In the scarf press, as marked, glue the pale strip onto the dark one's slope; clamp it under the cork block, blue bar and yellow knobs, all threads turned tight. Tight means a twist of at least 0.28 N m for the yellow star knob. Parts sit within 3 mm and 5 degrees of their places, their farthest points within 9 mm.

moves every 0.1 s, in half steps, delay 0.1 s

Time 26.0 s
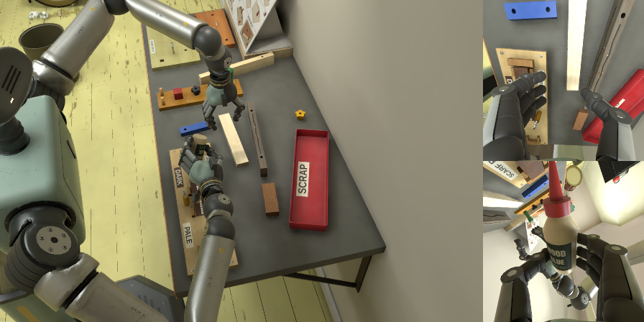C549 R458734465473510596415451481036t500472645i523525646m500526646r477526646e461729321 L475742505500600499598500521055t500537645i523464647m500464647r477464647e408649530

R538528451475522579500
R538526449477524581500
R538526451481526581500e473494459
R538528451483526581500
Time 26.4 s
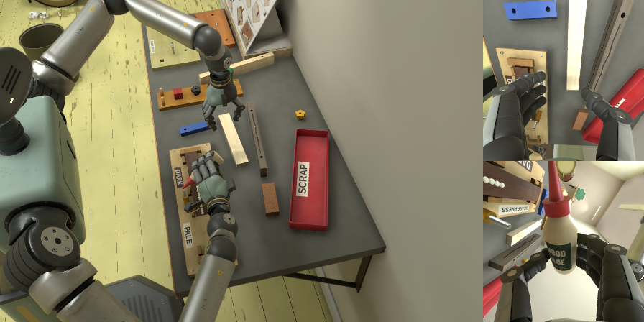C549 R467740454484514598457410506036t500472645i523525646m500526646r477526646e455730312 L475742505500600499598500521055t500537645i523464647m500464647r477464647e408649530

R538528451485528581500
R538526451487530582500
R538526451489530582500
R538526451491530580500
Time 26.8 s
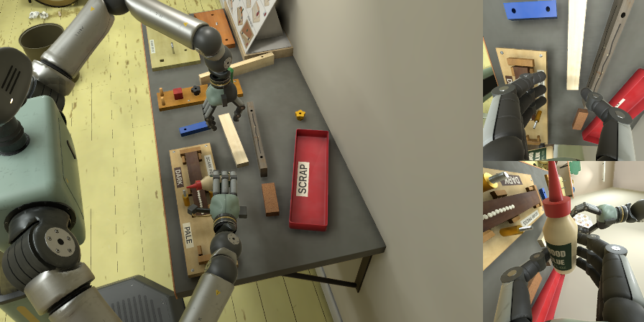C549 R476747443496518598519404519036t500472645i523525646m500526646r477526646e448729303 L475742505500600499598500521055t500537645i523464647m500464647r477464647e408649530

R538528451495530580500
R538528451497532582500
R538526451499534582500e479490475
R538526451501536580500e481490477
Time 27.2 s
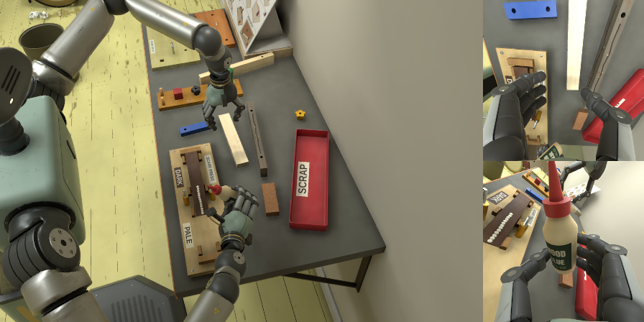C549 R485753433506523597574434511036t500472645i523525646m500526646r477526646e442727297 L475742504500600499598500521055t500537645i523464647m500464647r477464647e408649530

R538532451505536580500e479496481
R536536455507534574500
R529550463506528560500
R521560473504522544500
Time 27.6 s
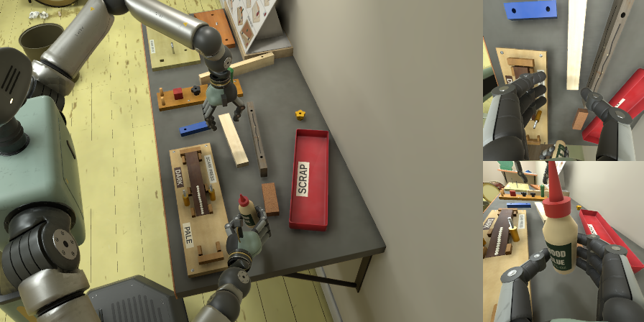C549 R494761423518526595598484486036t500472645i523525646m500526646r477526646e438726292 L475742504500600499598500521055t500537645i523464647m500464647r477464647e408649530

R509554486503512524500
R500538496
R498524500
R498516500
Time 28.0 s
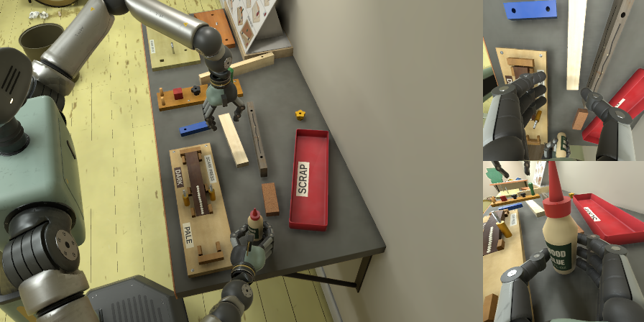C549 R496771420520527594598500479036t500472645i523525646m500526646r477526646e435730293 L475742504500600499598500521055t500537645i523464647m500464647r477464647e408649530

R498508500
R496504500
R496502500
hold
